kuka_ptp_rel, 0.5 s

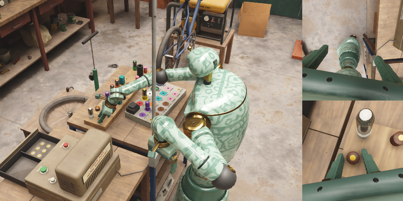R joints 80 3 -83 56 -144 68 17, 665 21 57, 50 21 -84, 38 -92 0, 42. L joints 84 126 -37 131 -118 153 -163, 153 452 334, 0 -1 -100, 90 -43 0, 110. Torso joints 348. Base. Camera -83 1302 1390, 24 -73 -64, -95 -31 0

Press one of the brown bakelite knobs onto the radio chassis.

R: PTP_REL {A1 -0.13, A2 -0.04, A3 -0.23, A4 -0.16, A5 0.13, A6 -0.34, A7 0.16}
R: GRIP(1.8)
L: PTP_REL {A1 -0.07, A2 -0.02, A3 0.09, A4 -0.04, A5 0.01, A6 0.03, A7 -0.01}
